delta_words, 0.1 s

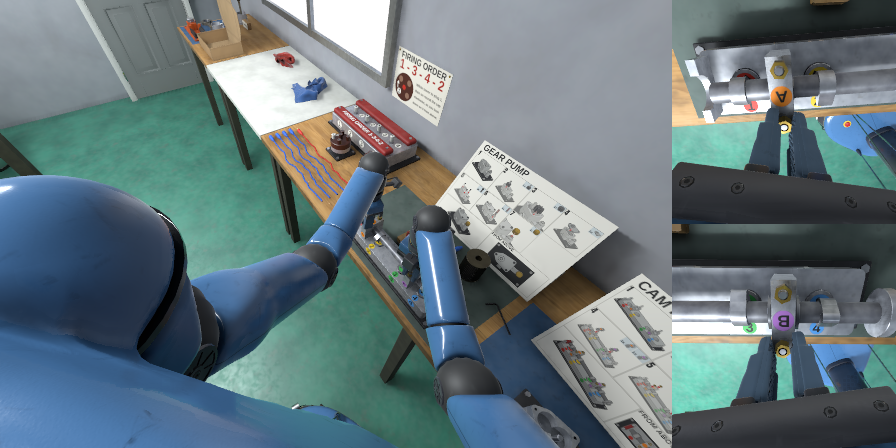R 207 725 407, 0 100 0, 68 0 -73, 19. L 96 725 587, 0 100 -1, 29 -1 -96, 13. Base. Camera 846, 0 78 62, 100 0 0

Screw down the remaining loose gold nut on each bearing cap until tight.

R left 1 away 1 tipaway 0 close 19 L away 1 tipaway 0 close 13 B500500500
